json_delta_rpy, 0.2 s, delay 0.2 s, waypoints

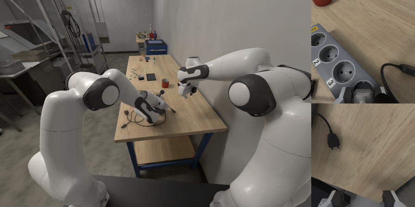R 662 -202 162, -7 -6 -100, 68 -73 0, 58. L 660 14 64, 59 -39 -71, -56 -83 0, 30. Camera -78 5 666, 78 5 -63, 7 -100 0

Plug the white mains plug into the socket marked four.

{"right": {"position": {"x": -0.2, "y": 0.5, "z": 0.1}}, "left": {"position": {"x": 2.1, "y": -0.3, "z": 5.7}, "rotation": {"roll": -0.1, "pitch": -0.6, "yaw": 0.0}, "grip": 0.00}}
